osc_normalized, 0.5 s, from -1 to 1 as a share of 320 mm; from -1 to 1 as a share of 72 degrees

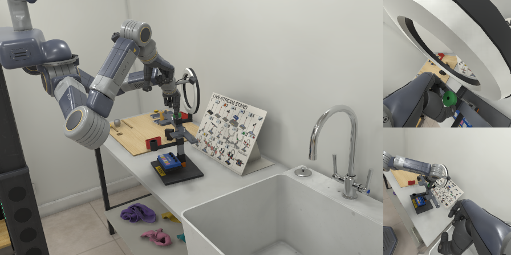R 347 -331 492, -7 16 -99, 91 42 0, 23, tips 16 20 107, 17 74 107, 6 43 74, -10 40 66, -22 39 59. L 580 -15 271, 0 0 -100, -55 -83 -1, 19, tips 16 -22 124, 15 -69 125, 7 -44 71, -10 -40 63, -21 -39 57. Base. Camera -167 -1476 828, 45 82 -36, 86 -51 -8

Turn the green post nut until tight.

[-0.001, 0.000, 0.000, 0.000, 0.000, 0.000, 0.53, 0.000, 0.000, 0.000, 0.000, 0.000, 0.000, 0.000, 0.000, 0.000, 0.000, 0.000, 0.000, 0.000, 0.000, 0.000, 0.004, 0.002, -0.004, -0.006, 0.002, -0.607, 0.93, -0.001, -0.004, -0.003, -0.003, 0.002, -0.001, 0.000, 0.000, -0.017, 0.001, -0.001, -0.013, -0.001, 0.000, -0.008, 0.000, 0.000, 0.000]
